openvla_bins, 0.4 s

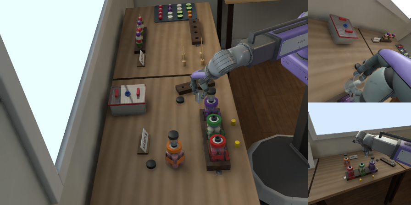R 180 -37 1395, 8 76 64, -58 -49 65, 24, tips 15 27 122, 24 66 123, 6 66 123, -8 29 64, -17 31 56. Base. Camera 1071, -9 -77 -64

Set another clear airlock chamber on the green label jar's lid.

161 154 88 128 128 128 26 129 128 128 128 128 128 128 128 128 128 128 128 128 128 128 128 128 128
